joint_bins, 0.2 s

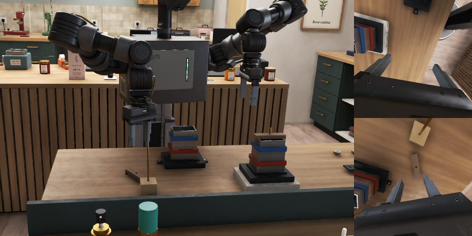R joints 117 31 -114 116 -71 16 151, 475 -225 136, 0 0 -100, 37 -93 0, 52. L joints 135 31 -114 125 -69 32 81, 420 210 242, 0 -1 -100, -98 19 0, 110. Torso joints 735. Base. Camera 1691 -568 596, -89 35 -29, 35 93 4

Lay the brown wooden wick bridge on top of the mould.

116 131 124 124 131 116 127 119 128 128 128 128 128 128 128 254 128 128 128 128
